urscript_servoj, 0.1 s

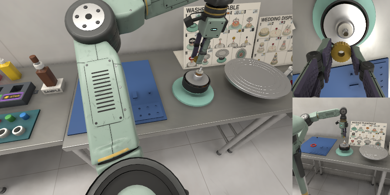R joints -14 118 80 86 63 100 -155, 649 -295 185, 0 0 -100, -98 22 0, 30. Torso joints 560. Base. Head -10 50. Camera 232 -14 485, 63 -11 -77, -17 -99 0
servoj([-0.2417, 2.0570, 1.4045, 1.5080, 1.0909, 1.7475, -2.7039])
rq_move(191)
set_torso([0.560])
set_base([0.000, 0.000, 0.0000])
set_head([-0.1732, 0.8741])

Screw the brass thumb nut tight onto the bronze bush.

servoj([-0.2038, 2.0560, 1.4243, 1.5172, 1.0899, 1.7256, -2.7562])
rq_move(203)
set_head([-0.1725, 0.8722])
